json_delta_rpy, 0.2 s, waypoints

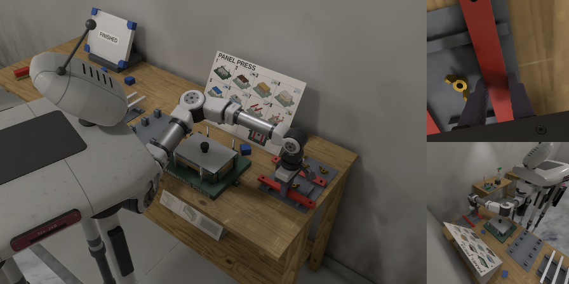R 713 -182 24, 0 1 -100, -97 -26 0, 26. Base. Camera -38 -783 1029, 45 62 -65, 80 -59 -1

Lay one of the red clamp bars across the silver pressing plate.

{"arm": {"position": {"x": 0.3, "y": 0.4, "z": 6.1}, "rotation": {"roll": -0.1, "pitch": 0.0, "yaw": 0.0}, "grip": 0.15}}
